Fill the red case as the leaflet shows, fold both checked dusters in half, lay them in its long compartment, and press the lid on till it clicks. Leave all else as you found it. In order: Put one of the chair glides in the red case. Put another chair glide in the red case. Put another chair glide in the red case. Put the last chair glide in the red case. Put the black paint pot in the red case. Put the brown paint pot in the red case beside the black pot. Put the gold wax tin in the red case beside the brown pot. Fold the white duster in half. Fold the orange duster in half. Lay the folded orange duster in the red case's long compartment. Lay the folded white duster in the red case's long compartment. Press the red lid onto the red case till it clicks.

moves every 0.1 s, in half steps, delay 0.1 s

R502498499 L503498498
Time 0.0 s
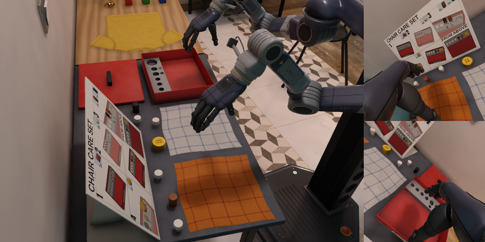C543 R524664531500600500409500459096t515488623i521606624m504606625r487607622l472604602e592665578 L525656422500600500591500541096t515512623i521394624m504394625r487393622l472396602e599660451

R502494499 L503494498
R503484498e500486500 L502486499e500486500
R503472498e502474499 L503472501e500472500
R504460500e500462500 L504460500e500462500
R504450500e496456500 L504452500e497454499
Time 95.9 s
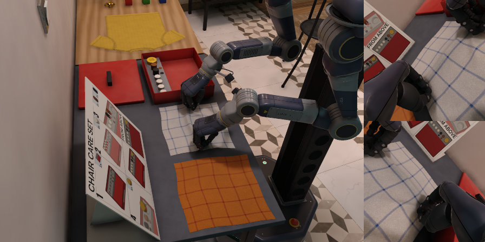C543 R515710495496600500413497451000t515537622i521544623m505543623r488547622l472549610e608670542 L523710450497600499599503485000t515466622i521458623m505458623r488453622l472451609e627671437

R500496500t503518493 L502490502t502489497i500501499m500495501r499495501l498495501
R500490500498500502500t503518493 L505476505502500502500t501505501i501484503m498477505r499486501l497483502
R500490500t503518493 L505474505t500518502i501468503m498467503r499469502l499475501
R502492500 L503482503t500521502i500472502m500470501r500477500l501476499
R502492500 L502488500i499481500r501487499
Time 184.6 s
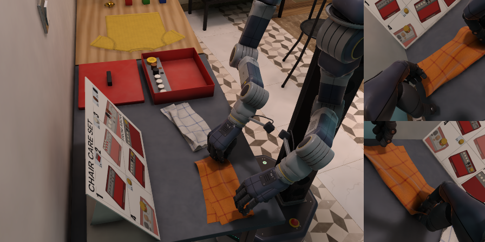C543 R538709429500600500418500443000t515533624i520547624m505546624r488547622l473549609e563671523 L555702385501600500599499516060t515491624i521415625m504416625r488415621l473413609e619672449

L450506495501506484500
L450524495503504486500
L464536496502502492500
L482524500
hold
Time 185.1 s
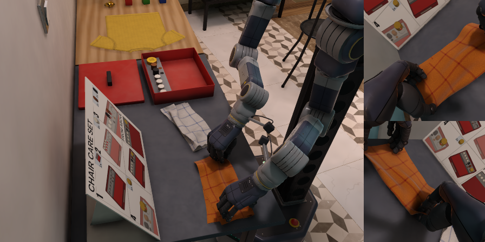C543 R538709429500600500418500443000t515533624i520547624m505546624r488547622l473549609e563671523 L544708384511599502599489513060t515491624i521415625m504416625r488415621l473413609e609674442

L502500502498500500500
hold
hold
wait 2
L502500502
hold
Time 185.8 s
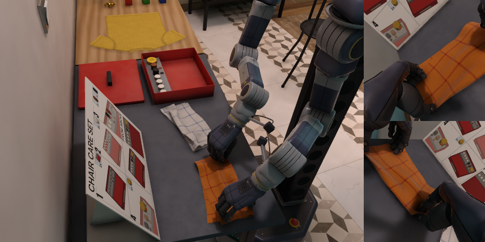C543 R538709429500600500418500443000t515533624i520547624m505546624r488547622l473549609e563671523 L545708384511599501599489513060t515491624i521415625m504416625r488415621l473413609e610674442

L502500502
hold
L500500502500502500500
L491502502500506500500
L484502501500508500500
L479502502500510500500
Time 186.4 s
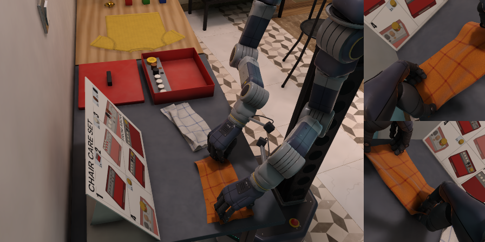C543 R538709429500600500418500443000t515533624i520547624m505546624r488547622l473549609e563671523 L543708384511599501599489509059t515491624i521417625m504417625r488415621l473413609e608674442

L479502502500510500500
L479502502500512500500m500498501
L479504502500510500500m500497501
L487504503500506500500i500497500
Li500496500m500496501
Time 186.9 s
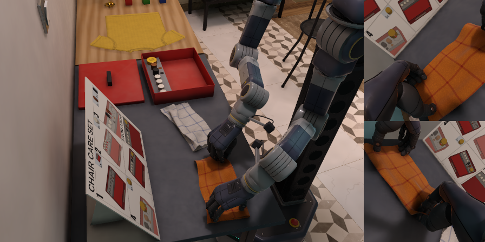C543 R538709429500600500418500443000t515533624i520547624m505546624r488547622l473549609e563671523 L537709384510599500599490501058t515491624i521418625m504418625r488415621l473413609e603675439

Li500495500m500495501
Li500495500
Li500495500m501494501
Li500495500
hold
Lm500494501
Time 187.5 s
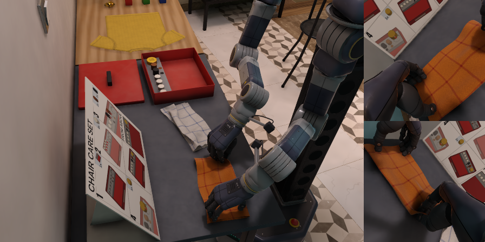C543 R538709429500600500418500443000t515533624i520547624m505546624r488547622l473549609e563671523 L537709384510600500600490501060t515491624i521415625m504416625r488415621l473413609e603675439

hold
L502502502t500496500i500501500m500500501r500503500l500504500
L513486505t500495500i500505500m500504500r500505500l500506500
L527470508502502502500t500495500m500505500
L545474510501502513500t500496500i500505500m500505500r500505500l500505500
L559490511500502518500t500496500i500505500m500505500r500505500
L553508509499502514500t500496500i500505500
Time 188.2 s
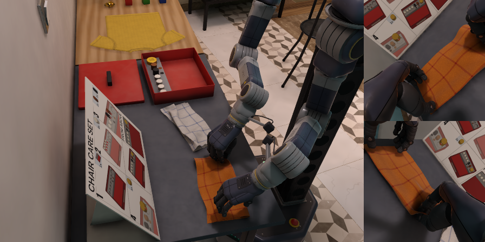C543 R538709429500600500418500443000t515533624i520547624m505546624r488547622l473549609e563671523 L546704385502600500600498499048t515485624i521421625m504422625r488422621l473421609e610674443

L533520507t500494500i500503500
L515526505t501478496i500511499m500506499
L505522503t500496500i500503500m500502500
L502512502t500504500i500498500m500499500
hold
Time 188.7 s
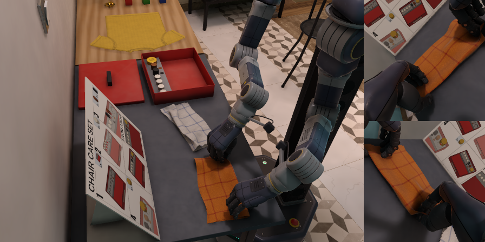C543 R538709429500600500418500443000t515533624i520547624m505546624r488547622l473549609e563671523 L550710386500600500600500499032t515475624i521429625m504427625r488424621l473422609e615673446

hold
Li500496501
Lm499498501
L500500502t500496501i500503501m500504501r500505500l500505500
L496502501t500496500i500505500
L494502501t500495500i500506500m500505500r500505500l500505500
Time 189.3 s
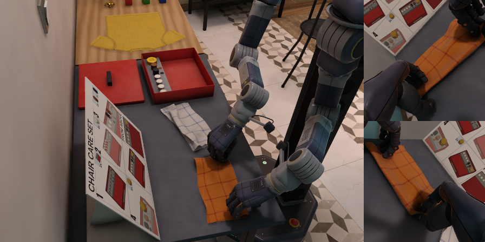C543 R538709430500600500418500443000t515533624i520547624m505546624r488547622l473549609e563671523 L550709386499600500600501499035t515478625i521429626m504428625r488428621l473426609e615673446

L496502499t500495500i500506500m500505500r500505500l500505500
L496502499i500505500m500505500r499505500l500505500
Lt500496500i500506500m500504500r500505500l500505500
Lt500496500i500506500m500505500r500505500l500505500
L502502500t500495500i500506500m500505500r500505500l500505500
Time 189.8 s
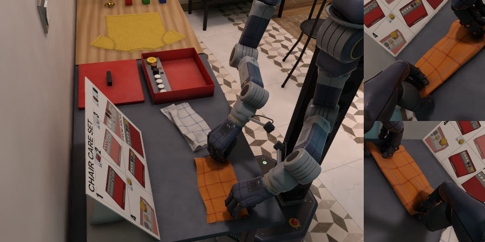C543 R538709430500600500418500443000t515533624i520547624m505546624r488547622l473549609e563671523 L548709386499600500600501498022t515472624i521436626m504435625r488435621l472433609e614673446

Lt500495500i500507499m500505500r500505500l500505500
Lt500495500i500508499m500505500r500505500l500505500
Lt500495500i500507499m500505500r500505500l500505500
L504502501t499495500i500506500m500505500r500505500l500505500
Lt499495500i500506500m500505500r500505500l500505500
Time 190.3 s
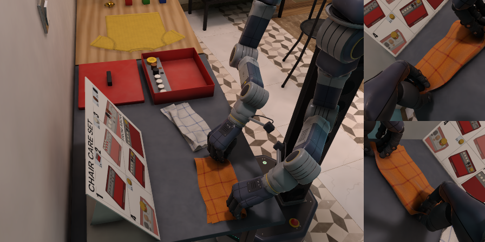C543 R538709430500600500418500443000t515533624i520547624m505546624r488547622l473549609e563671523 L548709386499600500600501498008t515466625i521444626m504441626r488443622l472441609e614673446

Lt500494500i500506500m500501500r500505500l500505500
Lt500493500i500507499r500505500l500505500
Lt500493499i500507498r500505500l500505500
Lt500491499r500505500l501505500
Lt501491497m500502499r500504500
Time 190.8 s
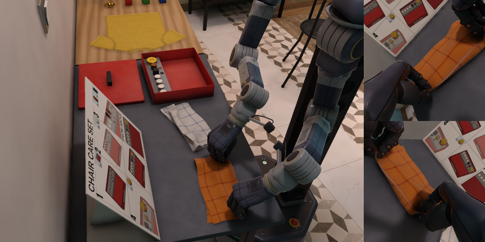C543 R538709430500600500418500443000t515533624i520547624m505546624r488547622l473549609e563671523 L548709386499600500600501498003t515463626i522448626m504441626r488450622l472448609e614673446

Lt501484494i498509496m500504498
Lt502478491i498513495m500506497l500501500
Lm500506498l500501500
hold
hold
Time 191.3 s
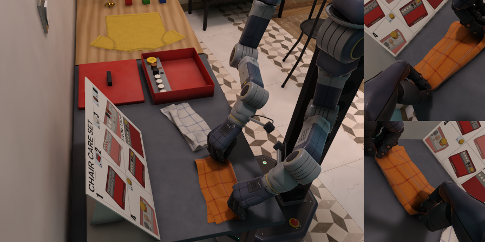C543 R538709429500600500418500443000t515533624i520547624m505546624r488547622l473549609e563671523 L548709386499600500600501499000t515461625i522449626m504445624r487452622l473451609e614673446

R500500502 L502500502
R499500504500502502500 L499498504
R499498504 L499496504
hold
R500492502 L502490502
R502484502 L502484502
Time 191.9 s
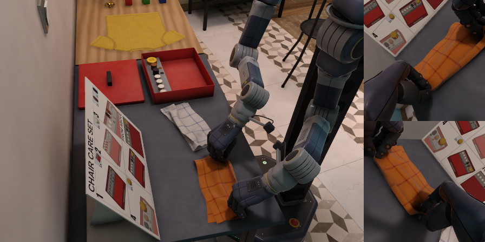C543 R537708430499600500418500443000t515533624i520547624m505546624r488547622l473549609e563671523 L548709386500600500600500498000t514460625i522448626m504446624r487452622l473451609e614673446

R502480502 L502478500
R502480500 L502476500
R502476500 L502474502
R502472502 L502472502
R500474502 L500474500
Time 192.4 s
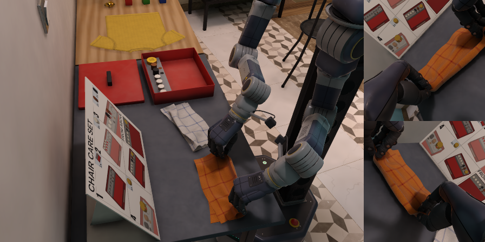C543 R537702430499600500418499443000t515533624i520547624m505546624r488547622l473549609e562670522 L548702386500600500600500499000t514460625i522448626m504446624r487452622l473451609e612674445

R500478502 L500478500
R502486502 L502486502
L502494502
hold
hold
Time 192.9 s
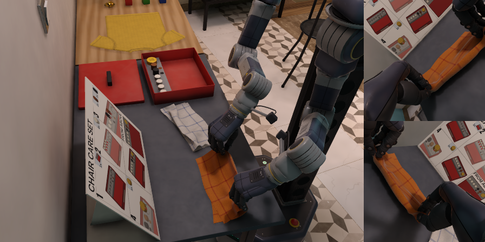C543 R537699430499600500418499443000t515533624i520547624m505546624r488547622l473549609e562670521 L548699386500600500600500499000t514460625i522448626m504446624r487452622l473451609e610674444

R482472529500500502500 L482470529500500502500
R464442556499500504500 L464442556499500504500
R457432568 L457432566
R457432566499500504500 L455430566499500504500
R456432562 L456430562499500504500
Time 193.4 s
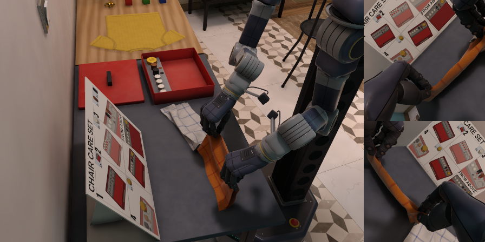C543 R528685443497600499418497443000t515533624i520547624m505546624r488547622l473549609e563671527 L539685399497600499600503499000t514460625i522448626m504446624r487452622l473451609e612674443

R456432562502500502500 L458432563
R458434565501500504500 L458434565499500504500
R459436569 L457436566
R459444575500500502500 L460444573500502502500
R462454582500500502500 L462454582500502502500
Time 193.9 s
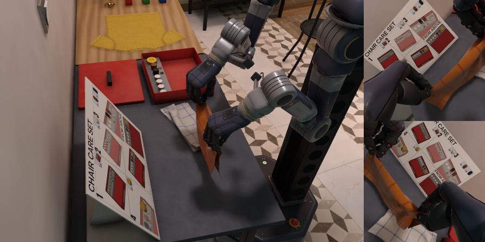C543 R516668461494600499418494443000t515533624i520547624m505546624r488547622l473549609e561671530 L527668417495600499600505498000t514460625i522448626m504446624r487452622l473451609e601675438

R466470591500502502500 L467470589500504502500
R471484596500504502500 L472484594500506502500
R475494599500506500500 L475492597500508500500
R475498599 L475496599500508500500
R475500599502504500500m500495498 L475500599500506500500
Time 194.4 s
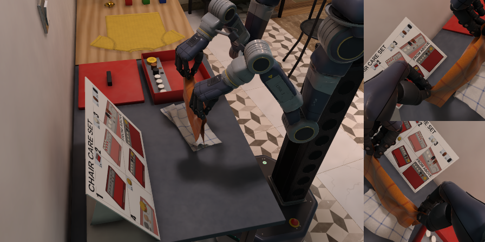C543 R508664487493600498416493446000t515533624i520547624m505546624r488547622l473549609e568673537 L519663443494600498600506493000t514460625i522448626m504446624r487452622l473451609e594674437

R475500599502506500500 L475502597500506500500
R475500599 L475500597500506500500
R475500599500504500500 L475500597500506500500
R475498599500504500500 L477500597500508500500
R475498597500504500500t503526490 L477500597500508500500
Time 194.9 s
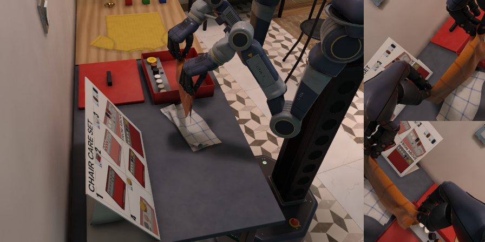C543 R501664515493600498414493449000t515533624i520547624m505546624r488547622l473549609e572674540 L512663471494600498599505487000t514460625i522448626m504446624r487452622l473451609e583672441

R475500597502504500500 L475500597500506500500
R475500599502506500500 L475500597502506500500
R477498599 L476502595502508500500
R475498597500504500500 L476502595500508500500
R475498597500504500500 L476500595500506500500
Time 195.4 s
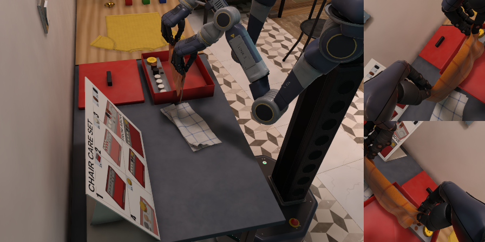C543 R494664543493600498412493453000t515534624i520547625m505546624r488547622l473549609e565673543 L505663498494600498598505481000t514460625i522448626m504446624r487452622l473451609e571666451

R475498597500504500500 L476500595500506502500
R478498591500504500500 L477500589500506500500
R481498580502504500500 L479500579502506500500
R490498547 L488500545502504500500
R499498514 L498502510
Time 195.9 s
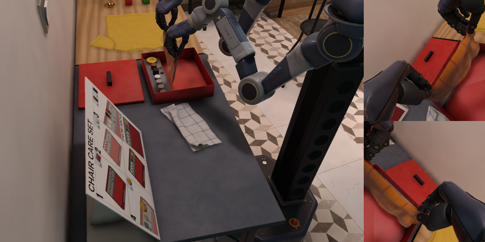C543 R488664565494600498411494455000t515534624i520547625m505546624r488547622l473549609e556669550 L499663521494600498597506477000t514460625i522448626m504446624r487452622l473451609e563659462

hold
R503496497
L501500496
hold
hold
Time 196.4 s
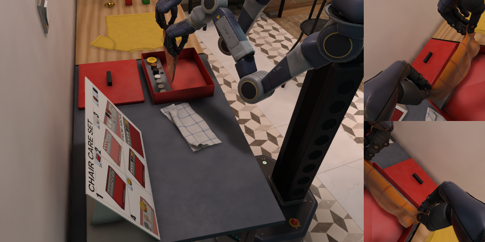C543 R488664565493600499411494456000t515534624i520547625m505546624r488547622l473549609e556669550 L499663521494600499597506476000t514460625i522448626m504446624r487452622l473451609e563659462

hold
hold
hold
R499538494500500498500 L502540492501500496500
R498576491501500494500 L500582490501500494500
R501590494502500492500 L502596492501500494500
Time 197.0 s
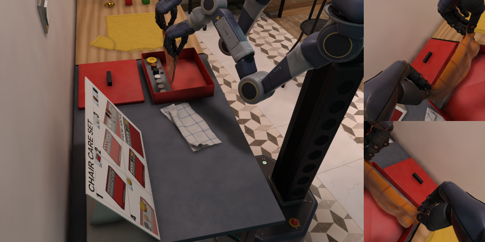C543 R488670564495600499410495456000t515534624i520547625m505546624r488547622l473549609e560671548 L499670520496600499597504477000t514460625i522448626m504446624r487452622l473451609e566662459

R508588500502500492500 L509592498502500492500
R527584506503500495500 L528584504502500492500
R547576510503500495500 L547576510504500493500
R558568515504500493500 L561570513504500493500
R562562515504500493500 L564566516502500492500
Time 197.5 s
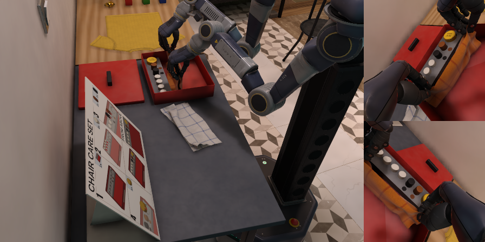C543 R495693566502600501410503456000t515534624i520547625m505546624r488547622l473549609e574674542 L506693522503600501597497477000t514460625i522448626m504446624r487452622l473451609e575667454

R558556515501500494500 L560560515501500494500
R550548513501500496500 L553552511501500494500
R541538509501500496500 L543540509
R529528506503500497500 L533530507501500496500
R518514504 L518516502
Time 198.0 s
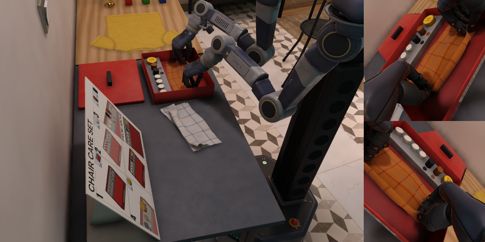C543 R508707569507600502411507456000t515534624i520547625m505546624r488547622l473549609e584675537 L520707525508600502597493477000t514460625i522448626m504446624r487452622l473451609e582670452

hold
hold
hold
R486466497499500504500 L489466494499500504500
R471432494498500508500 L474434488498500508500
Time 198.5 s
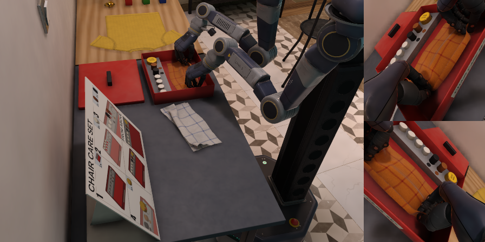C543 R509705569507600502411507456000t515534624i520547625m505546624r488547622l473549609e583675537 L520705525508600502597493477000t514460625i522448626m504446624r487452622l473451609e581670452

R457424489498500508500 L458426485498500510500
R448430487496500507500 L449432481498500508500
R440434485499500506500 L443436480
R438438483499500504500 L441440479499500504500
R444444484499500504500 L445448480
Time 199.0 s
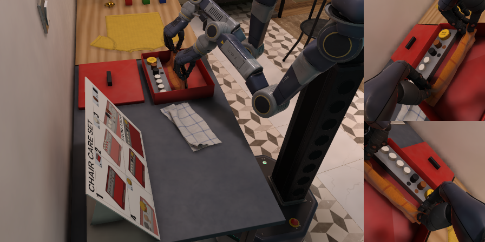C543 R494687566501600501410501456000t515534624i520548625m505546624r488547622l473549609e570674544 L505687521501600501597499477000t514459625i522448626m504446624r487452622l473451609e573666455

R453452488 L455456482498500502500
R473470494 L474472488
R493488496500500502500 L493490494500500502500
hold
hold
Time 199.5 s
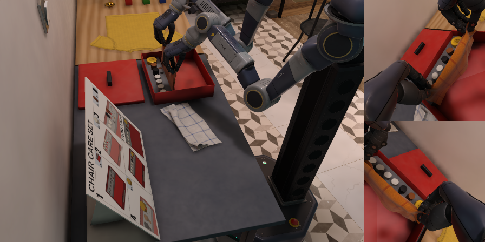C543 R487681564500600500410500456000t515534624i520548625m505546624r488547622l473549609e563672546 L499681519500600500597500477000t514459625i522448626m504446624r487452622l473451609e568663457

hold
hold
hold
hold
hold
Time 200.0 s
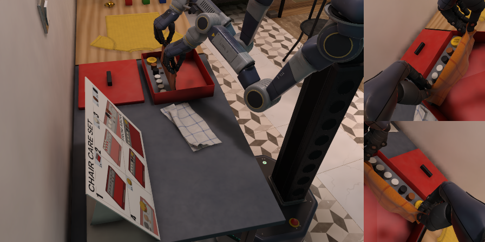C543 R487681564500600500410500456000t515534624i520548625m505546624r488547622l473549609e563672546 L499681519500600500597500477000t514459625i522448626m504446624r487452622l473451609e568663457

hold
hold
hold
hold
hold
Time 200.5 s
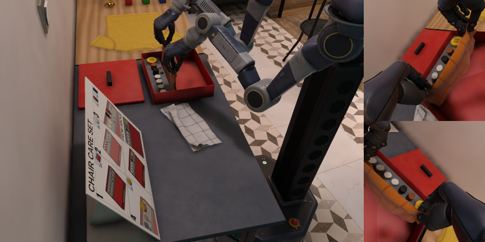C543 R487681564500600500410500456000t515534624i520548625m505546624r488547622l473549609e563672546 L499681519500600500597500477000t514459625i522448626m504446624r487452622l473451609e568663457

hold
hold
hold
hold
hold
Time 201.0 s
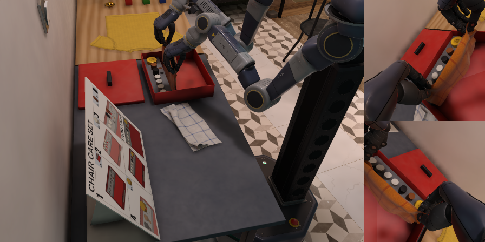C543 R487681564500600500410500456000t515534624i520548625m505546624r488547622l473549609e563672546 L499681519500600500597500477000t514459625i522448626m504446624r487452622l473451609e568663457

hold
hold
hold
hold
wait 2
R500500500497500516500 L500502498495500515500
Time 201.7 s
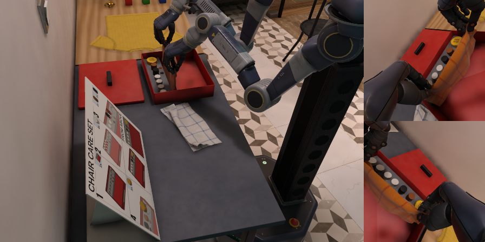C543 R487681564500600500410500456000t515534624i520548625m505546624r488547622l473549609e563672546 L499681519500600500597500477000t514459625i522448626m504446624r487452622l473451609e568663457

R500502498493500531500 L498502498492500529500
R502502498492500535500 L500502498490500535500
R501500496490500537500 L500504498490500537500
R498502498490500537500 L500506500490502537500
R498504498491500533500 L498504502491502533500
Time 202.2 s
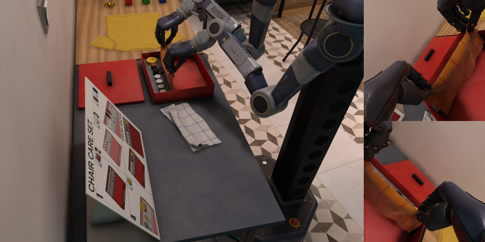C543 R485682563469595492415469457000t515534624i520548625m505546624r488547622l473549609e576675540 L496682519469595492593528476000t514459625i522448626m504445624r487452622l473451609e575668453

R500502498495500522500 L500502500495500522500
L502502500498500508500
hold
L502498498
hold
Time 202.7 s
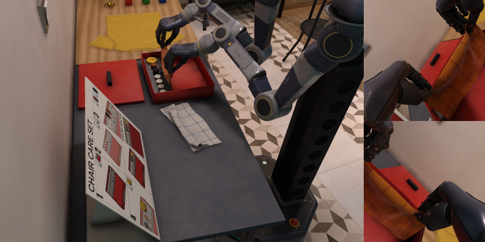C543 R484682563460591490419460458000t515534624i520548625m505546624r488547622l473549609e580675539 L496682519461591490590536475000t514459625i522448626m504445624r487452622l473451609e576668452

hold
L503500497
R503498497 L503500495
hold
R503498497 L503498497
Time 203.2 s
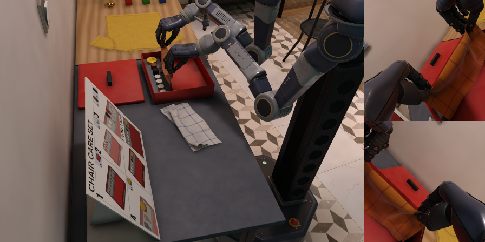C543 R485682563460591490419460458000t515534624i520548625m505546624r488547622l473549609e580675539 L496682519461591490590536475000t514459625i522448626m504445624r487452622l473451609e577669451

hold
hold
R518514502502500490500 L518516504504500491500
R534530503505500478500 L532532511507500479500
R547530508507500477500 L548530514505500477500
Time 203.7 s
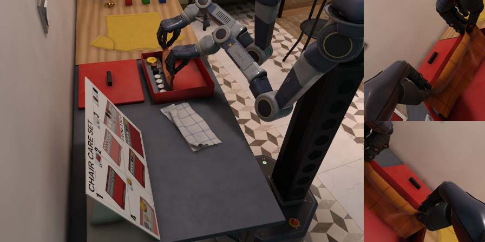C543 R488685563468594492416468457000t515534624i520548625m505546624r488547622l473549609e581675538 L499686520468594492593529476000t514459625i522448626m504445624r487452622l473451609e577669452

R557524510507500479500 L558522516505500478500
R561526513505500478500 L560524515507500479500
R557530512505500477500 L556532514507500477500
R551540511507500475500 L548540512507500475500
R543546509508500473500 L543546511508500473500
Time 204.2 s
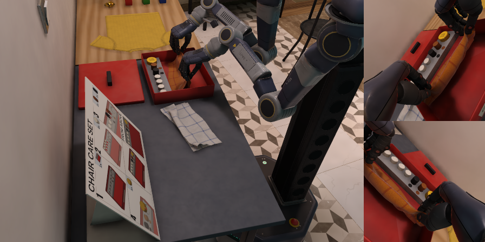C543 R504695567489599497411489456000t515534624i520548625m505546624r488547622l473549609e585675536 L515695524490599497597509477000t514459625i522448626m504446624r487452622l473451609e580670452

R531550507507500475500 L533550507507500475500
R522550505507500479500 L524550503506500481500
R516544503505500485500i499485493 L516544501503500484500
R510532500503500488500 L510534500503500488500
R506516499 L506518499
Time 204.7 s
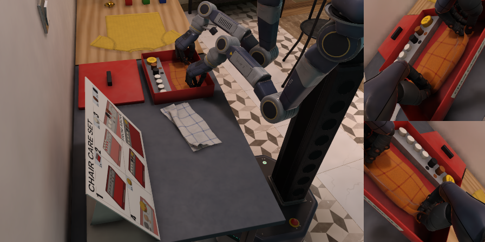C543 R510707568507600502411508456000t516534624i521548625m505546624r488547622l473549609e586675536 L522708526508600502597493477000t514459624i522448626m504445624r487452622l473451609e582670451

R502504498 L502506498502500498500
Rm500494497
Ri497486493
Lt503482493m500502499
Rt501516493i498495497m500502499r499506501l498506501 L502500502498500500500t502491496i499506498m500497500r499495500l498494501
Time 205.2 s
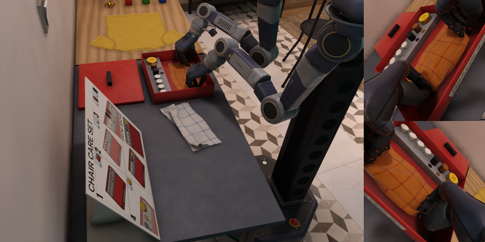C543 R511708568508600502411508456000t516535624i523548625m504546624r488547622l473549609e586675536 L522708526508600503597492477000t514459624i522448626m504446624r487452622l473451609e582670451

Rt500500499i500511501m500516502r499518502l497515501 L501500506t501507499i499491500m500489501r500487500l498483501
Rt499488500i499518500m500520501r499520500l499521501 Lt501518500i499484499m500485501r500475502l499480501
Rt500484502i499520501m500523501r500518499l501520499 L502502500t501520500i499480500m500484501r500482500l501481499
Rt499485501i499517500m500517500r501510498 Li499480498m500486501r501489499
Rt500494500m500513500r501506499 L502502498t500506500i499485498m500490501r500493498l501494499
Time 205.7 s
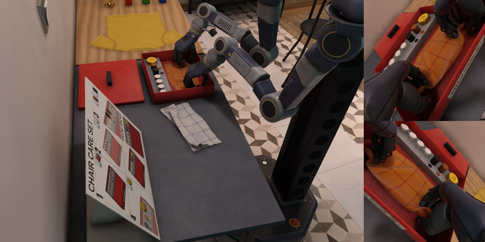C543 R511708568508600502411508456031t515523625i521568626m504570625r487570622l472573609e586675536 L522708527508600502597492477032t515477624i521431625m504429624r487430622l472428610e581670452

Ri500506500m501508500 Li500489498m500492501
R500498500 L500500498i500497500r500498500
R500490500 L500492498i501504502m499495502
R500478498 L498478498i501506502
R487448493i500499500m499497501 L487448495m499499502r500501500
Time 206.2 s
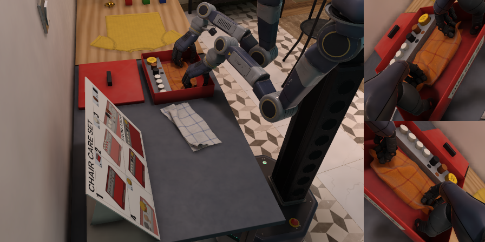C543 R510706568508600502411508456040t515521624i521574626m505578625r488573621l472575609e585675536 L521706527509600501597492477040t515479624i521425625m504422626r488426621l472425609e581670452

R470422489i500498500m499495501 L470422489i500503500m500504500
R452418484499500506500 L452418484499500506500m501505499
R444428474496498511500m500497500 L444428476497500512500m501505499
R451446453496496511500 L455446453497496512500
R464464431498496508500 L472464433498492510500
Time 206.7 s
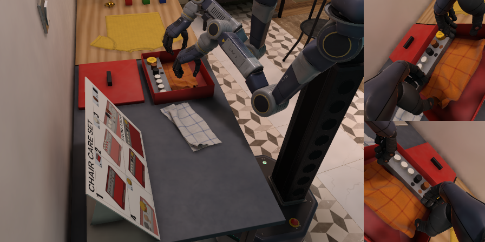C543 R497687562502600500411502455036t515521624i521572625m504572626r488573621l472575609e573674541 L509687521502600500598498478036t515479624i521428625m504427625r488427621l472425609e574667454

R479480416499494504500 L491482418499488506500
R491492408500490502500 L504494413498484502500
R493498407500490502500 L507498411498484500500
R493500407500490502500 L507500411500484500500
R493500407500490500500 L507500411500484500500
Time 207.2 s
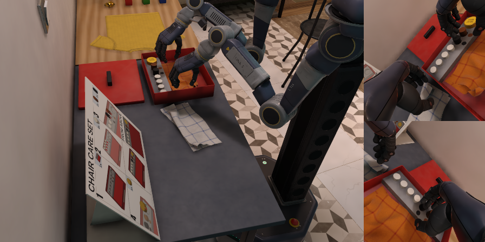C543 R493685537500600500415500447036t515521624i521572625m504572626r488573621l472575609e576675540 L508685497500600500600500492036t515479624i521428625m504428625r488427621l472425609e582671445

R494498405500490500500 L507500411500484500500
R494498405500492502500 L506498413500484500500
R493498407500492502500 L507498411498486500500
R493498407498490500500 L507500411498486500500
R495498407498490500500 L506500413500484500500
